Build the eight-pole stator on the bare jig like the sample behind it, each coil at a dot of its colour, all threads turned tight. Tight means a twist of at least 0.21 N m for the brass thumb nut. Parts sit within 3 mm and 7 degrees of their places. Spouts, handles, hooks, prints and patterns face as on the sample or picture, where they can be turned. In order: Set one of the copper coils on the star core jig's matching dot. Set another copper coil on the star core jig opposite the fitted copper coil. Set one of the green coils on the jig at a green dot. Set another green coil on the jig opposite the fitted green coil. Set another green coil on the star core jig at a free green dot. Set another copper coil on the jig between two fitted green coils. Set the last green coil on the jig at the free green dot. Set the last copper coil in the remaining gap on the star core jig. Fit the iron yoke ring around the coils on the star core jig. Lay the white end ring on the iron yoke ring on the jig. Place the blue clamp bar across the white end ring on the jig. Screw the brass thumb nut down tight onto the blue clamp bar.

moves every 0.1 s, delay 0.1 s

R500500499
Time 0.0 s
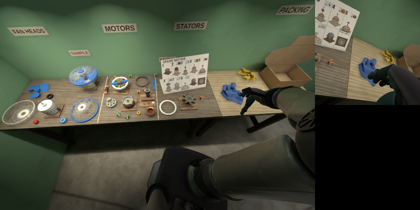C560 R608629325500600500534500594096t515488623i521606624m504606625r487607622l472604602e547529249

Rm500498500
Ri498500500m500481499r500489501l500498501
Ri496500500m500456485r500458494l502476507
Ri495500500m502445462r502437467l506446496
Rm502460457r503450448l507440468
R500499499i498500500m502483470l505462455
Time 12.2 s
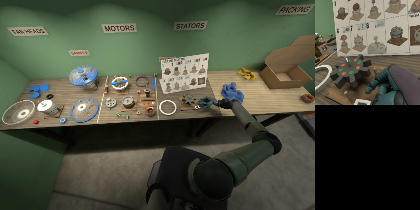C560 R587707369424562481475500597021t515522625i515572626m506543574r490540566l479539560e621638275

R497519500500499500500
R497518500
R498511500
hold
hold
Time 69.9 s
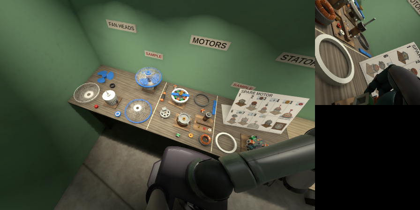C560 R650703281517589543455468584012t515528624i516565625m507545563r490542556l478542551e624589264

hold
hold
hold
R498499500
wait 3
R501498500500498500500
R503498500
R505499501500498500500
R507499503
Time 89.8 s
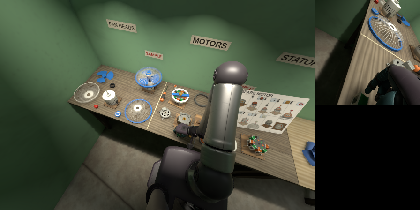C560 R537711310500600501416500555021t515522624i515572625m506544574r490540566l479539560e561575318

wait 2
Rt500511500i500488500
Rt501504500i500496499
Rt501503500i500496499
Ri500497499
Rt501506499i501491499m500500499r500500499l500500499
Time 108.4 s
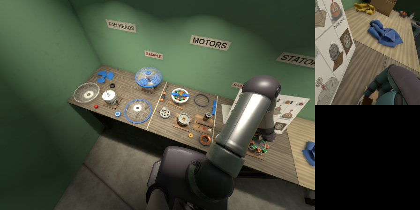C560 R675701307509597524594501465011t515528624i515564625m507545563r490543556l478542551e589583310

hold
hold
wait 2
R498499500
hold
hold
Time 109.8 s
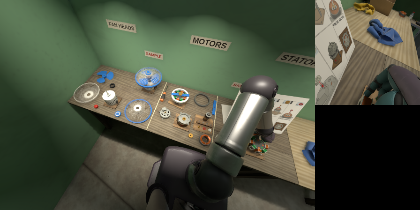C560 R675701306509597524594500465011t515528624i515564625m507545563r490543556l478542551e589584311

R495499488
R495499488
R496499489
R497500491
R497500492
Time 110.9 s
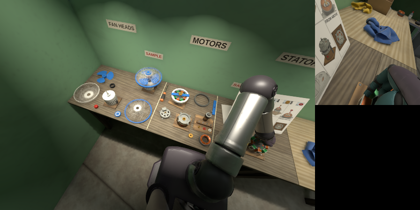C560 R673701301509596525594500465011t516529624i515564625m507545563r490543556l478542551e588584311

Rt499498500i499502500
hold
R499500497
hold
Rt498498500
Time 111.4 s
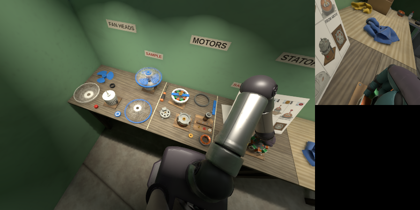C560 R673701301509596525594500465012t517527624i515565625m507545563r490543556l478542551e588584311

R499499497i499502500
R499496497
R499492497498500500500i499503500
R499481498493500503500
R500471501487500505500t498499500
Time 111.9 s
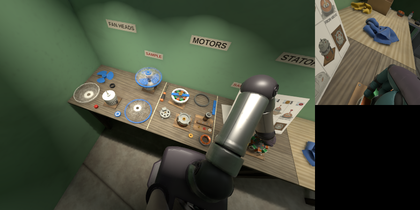C560 R673700300509597524594500465014t516526624i515566625m507545563r490543556l478542551e588583310

R501463502482500507500
R501462503481500507500t500501500m500499505r500500503l501498502
R501472502486500505500i500499500m500498507r500499504l500499503
R500484501m499498507r500498507l500498506
R499495499497500501500m499500502r500499504
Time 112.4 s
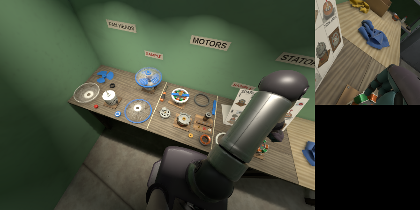C560 R673687301501600503594500465014t515526624i515568625m507543567r490542558l478540553e589568300

Rm500500502r500501503l500500503
Rm500500502r500500502l501500502
Rr500500502
Rt500499500i500502500m500500502
Rt500491502i500511502m499501512
Rt500477502i502522502m498514537
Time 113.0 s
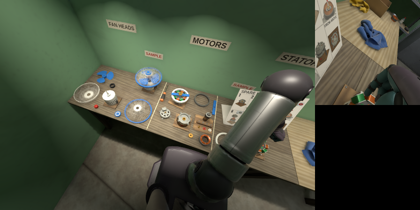C560 R673686301500600500594500465013t515527624i515568626m506542571r490541565l479539559e590567299

Rt500469500i505529500m499543550r500499501l500500501
Rt500471497i507526497m500555539
Ri507516496m502544515
Rm502527501
Ri502503499
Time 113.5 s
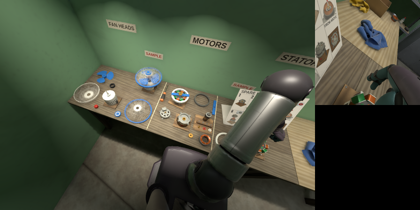C560 R673686300500600500594500465093t515491624i522603625m506594626r490540566l479539560e590567299

Rm500506500
hold
hold
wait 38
R488496508t500513502i500492501m500492500
R476492517t500516502i500488501m500488500
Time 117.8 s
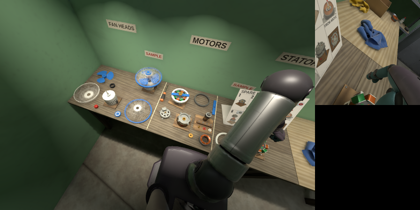C560 R673686300500600500594500465096t515488623i524604625m506606626r490540566l479539560e590567299

R462488528500496500500t500514501m500489500
R453487535500491500500t500509499i500496498m500489500e461484511
R447488539500487500500t500509500i500494499m500488500e457483510
R445489540500485500500t500511500i500490500m500488500e456485508
R444490541500485500500t500512500i500489500m500488500e456487507
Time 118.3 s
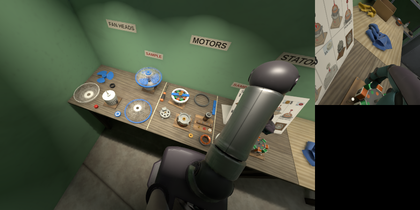C560 R658682312500600500596500473066t515508625i523590626m506588626r490540566l479539560e577562303

R444492542500484500500t500509500i500489500m500488500
R445493542500484500500t500509500i500489500m500487500
R445495542500484500500t500509500i500488500m500489500
R446497543500485500500t500503500i500494500m500494500
R448499545500485501500t500504500i500494500m500497500
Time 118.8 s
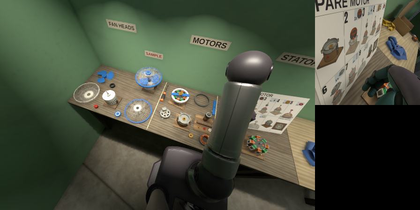C560 R635679330500600500600500495032t515523625i523572626m506569626r490540566l479539560e558557306

R452503548500485501500t500504499i500497499m500497499
R457507552500484501500t501513497i500493498m500494498r500500498l500500498e484507508
R465513556500484500500t500502500i500499500m500500499r500500501l501500500e491515514
R472518559500484500500m500502501r500500501e498521517
R480523560501485500500m500503501l500500501e505527521
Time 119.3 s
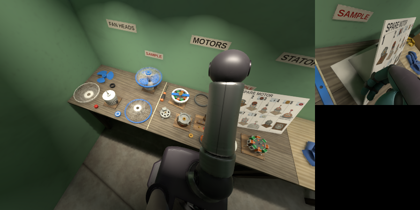C560 R616681352500600499598500518015t516533623i523564625m506562624r490540565l479539559e548559309

R487526561501485500500e511532522
R495529560501487500500t500499500
R501531560501489500500
R506532558501493500500
R509533554
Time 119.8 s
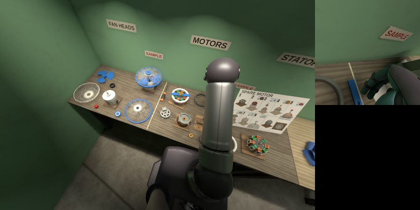C560 R610692378500600499593500538022t515529625i523566626m506565625r490540566l478539560e553572318

R508532542
R507528529
R504519515
R502509506
hold
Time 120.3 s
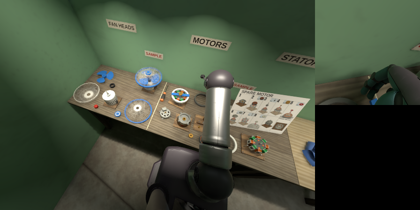C560 R613705395500600500591500541022t515528625i523566626m506565625r490540566l478539560e560590325

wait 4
R501499499
hold
hold
R501509499
R501519499
R501526499
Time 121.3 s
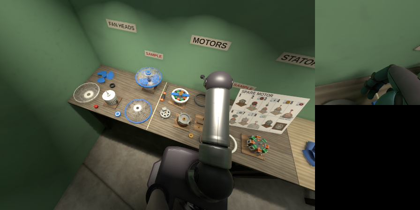C560 R613706396500600500591500541022t515528625i523566626m506565625r490540566l478539560e561592325

R501527499
R500523499
R500518499
R500511499
hold
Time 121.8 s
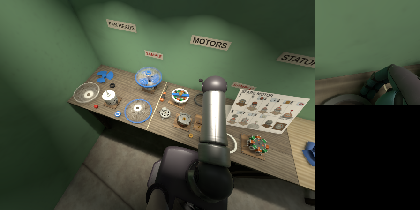C560 R614716396500600500591500541022t515528625i523566626m506565625r490540566l478539560e560601327

hold
hold
Rt501505500i500494500m500495500
hold
Rt501506500i500494500m500495500
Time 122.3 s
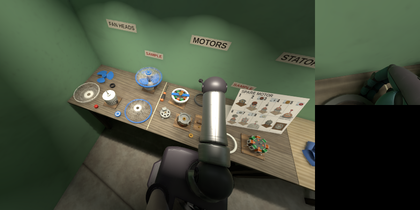C560 R614717397500600500591500541022t514528625i523565626m506564625r490540566l478539560e561602328

Rt501507500i500494500m500495500
R501504497500500500500t502507500i500494500m500495500
Rt502508499i500494499m500495500
Rt502510499i500496500m500495500
Rt501510499i500499500m500500499
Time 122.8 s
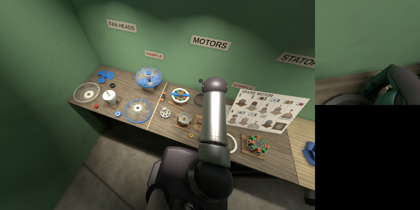C560 R614716397500600500591500541011t514531626i524556626m506557626r490540566l478539560e562601328

Rt501510499i500500499m500501499
R501505497t502511497i499494498m500495498
Rt503524490i497486494m499487494r500500497l501500498
Rt505536482i495479491m498481490
R501504497t506539479i495480490m498481489r500500497l501500497
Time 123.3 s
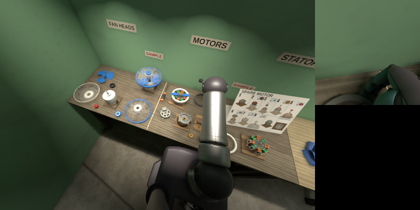C560 R614716397499600501591500541004t514535625i524554626m507555625r490540565l479539559e562601328

R501502497m498482490r500500497
R501499497r500500497l501500497
R501494497r500500497
R500488497500500499500i497480491r500500497l500500498
R499481497501500498500l500500498
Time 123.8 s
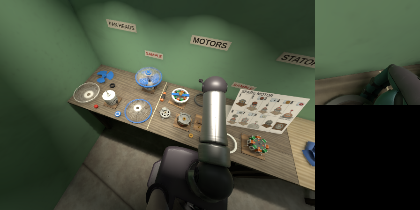C560 R613716396500600500591500541003t514536625i522553625m506554625r490540561l480539555e561601327

R496475497502500496500r500501497l500500498
R493472496503500493500e475482500
R490471495503500492500e466483500
R488470494504500491500i496481491m499484491r499501499l500501499e460485499
R488470493503500492500
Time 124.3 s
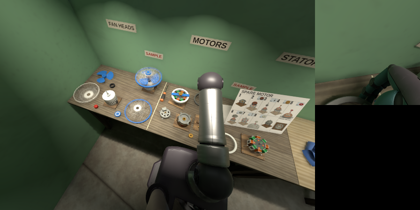C560 R612708395507600503591492541003t514534625i523552626m506553625r491541557l479539552e552594327

R489471493503500494500
R493473494502500496500t505541479i495484492r500502499l500501499
R496476496
R499482497
R501488498499500501500i493487493l500501500
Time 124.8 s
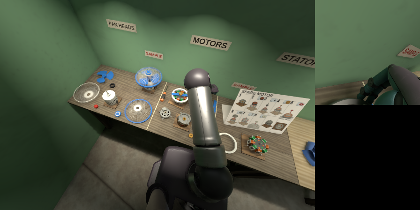C560 R608697393516598508590482540003t513534625i527550625m505553625r490543556l478541551e538588326

hold
hold
Rt508541479i492487494
hold
R500496498499500502500i493485493
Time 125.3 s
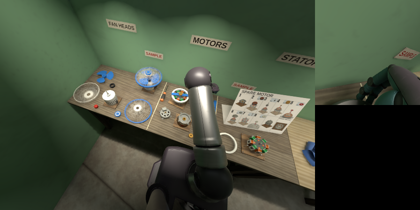C560 R608694393517598507590482540003t513534625i527550625m505553625r490543556l478542551e538586325

R500490498
R501481498i495482491
R501470497500499501500
R501460494500498501500
R503449490499497501500
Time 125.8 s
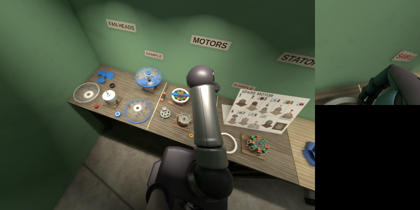C560 R608690393516598507590483541004t515534625i525552625m505553625r490543556l478542551e539582323

R506442485499497502500
R510439476499497502500
R515440467
R518447457500497501500e509453463
R522457449500497501500e507459464
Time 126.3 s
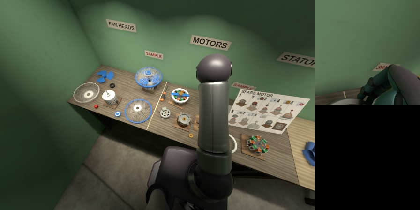C560 R611667386515599508588483544004t515533625i526551625m505553625r490543556l478542551e542563312

R524469442499497501500e505466468
R526480438499497501500e504474473
R528488435499497501500e500483481
R529494434499497501500e495493489
R531497435e494500498
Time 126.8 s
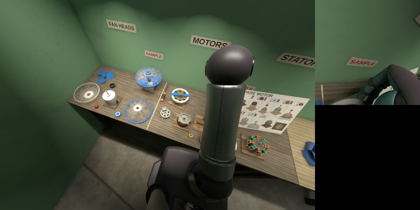C560 R621655363515599508586483548004t515533625i526551625m505553625r490543556l478542551e541550300

R533497436500497500500e497505505
R537498432499497502500e504508508
R540501424498497504500t504542478i493482491e516507509
R540502428498497504500e530505506
R542500439499497502500e541503502
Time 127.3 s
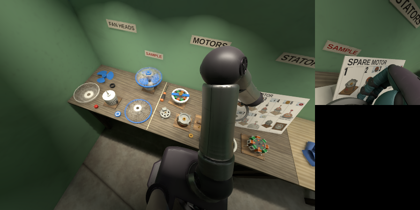C560 R635654338516598509584482552004t514534625i525551625m505553625r490543556l478542551e539552303

R546499445499497501500e547504501
R549499448e552506499
R551500451499498501500e555511499
R552504453499497501500e558515498
R552511456e560522499
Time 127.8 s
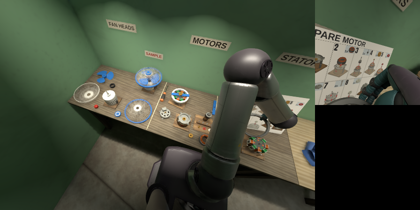C560 R654655315514599510582483555004t514534625i522552625m505553625r490543556l478542551e558555304

R548520459499497500500
R538530467
R527536476500498500500
R515536486500498501500
R507532493
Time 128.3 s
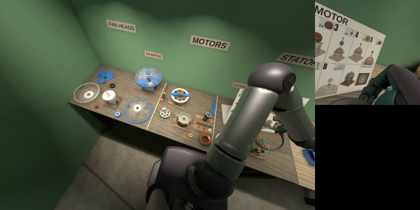C560 R673665299514599510580483558004t513534625i522552625m505553625r490543556l478542551e581567304

R503525499498499503500
R503520502496500505500
R504519504493500508500e508517505
R506520505491500510500e508517505
R507521506490500513500
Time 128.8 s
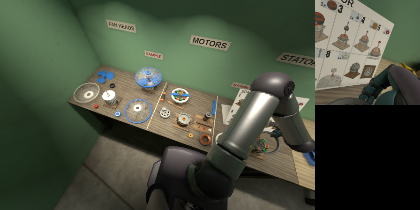C560 R676677298509599508579488560004t513534625i522552625m505553625r490543556l478542551e589575306

R508521506489500514500
R507520505489500514500
R506518504489500513500
R505514504491500511500t504541479i497482491m500484492
R503510503493500509500
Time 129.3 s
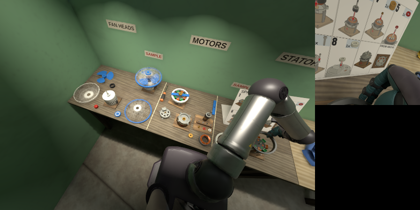C560 R678687300490599493579512560004t513534625i522552625m505553625r490543556l478542551e594584307

R501505501
R500501499497500503500
hold
hold
hold
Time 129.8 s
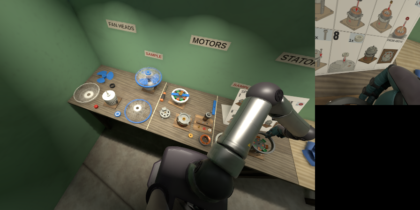C560 R679691301483598487578521559004t513534625i522553626m504553625r490543556l478542551e595589308

hold
hold
R498497500
R497497500
hold
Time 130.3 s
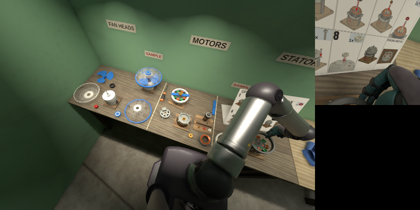C560 R679690301483598487578521559004t513534625i522553626m504553625r490543556l478542551e595589308

hold
Rt503541479m501484491
hold
hold
R498498500500497502500
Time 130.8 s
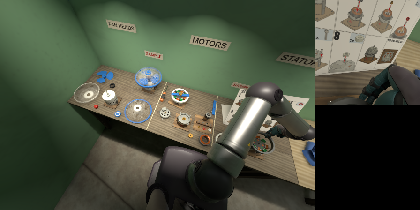C560 R679690301483598487578521559004t513534625i522553626m505554625r490543556l478542551e595589308

R498499500500493503500
R498500499501490503500
R499502499501490503500
R499504499501493502500
R499506500
